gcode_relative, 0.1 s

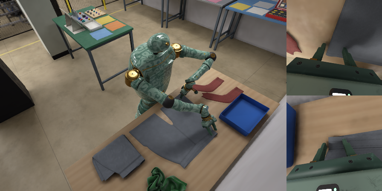R 672 32 823, 65 -1 -76, 1 -100 2, 52. L 276 169 819, -20 0 -98, -1 -100 0, 54. Base. Camera 802 -728 1975, -52 41 -75, 67 74 -6

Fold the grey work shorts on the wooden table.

T2 G91 G1 X0.2 Y0.4 Z-0.3
